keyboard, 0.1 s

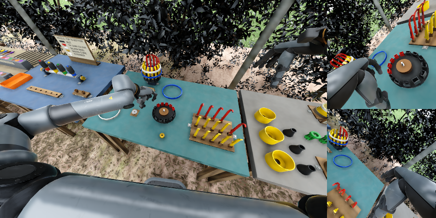R 376 238 347, 0 100 0, 11 0 99, 96, tips 17 -13 122, 29 106 123, 6 107 125, -18 107 121. L -90 489 420, 0 100 0, -62 0 -79, 30, tips 17 -14 111, 27 -78 112, 6 -43 74, -13 -41 67. Base. Camera 618, 0 79 61, 100 0 0

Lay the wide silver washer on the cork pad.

L> a13 f12 w4 e7 thumb 0 -2 1 middle 0 0 -1
